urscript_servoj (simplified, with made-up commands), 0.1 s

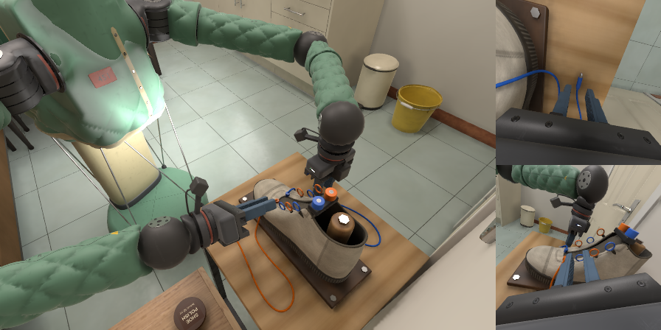R joints 83 62 -94 120 -38 5 -97, 744 -116 120, 44 88 -17, 76 -27 59, 18. L joints 77 30 -75 96 -101 99 -137, 808 58 29, 0 0 -100, 36 93 0, 28. Torso joints 496. Camera 905 -391 582, -40 55 -73, 83 56 -4
right: servoj([1.4511, 1.0798, -1.6421, 2.0973, -0.6681, 0.0847, -1.6974])
right: rq_move(213)
left: servoj([1.3465, 0.5292, -1.3050, 1.6773, -1.7556, 1.7344, -2.3988])
left: rq_move(191)
set_torso([0.496])

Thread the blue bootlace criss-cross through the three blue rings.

right: servoj([1.4529, 1.0791, -1.6438, 2.0976, -0.6683, 0.0838, -1.6965])
left: servoj([1.3337, 0.5304, -1.3129, 1.6774, -1.7680, 1.7191, -2.4007])
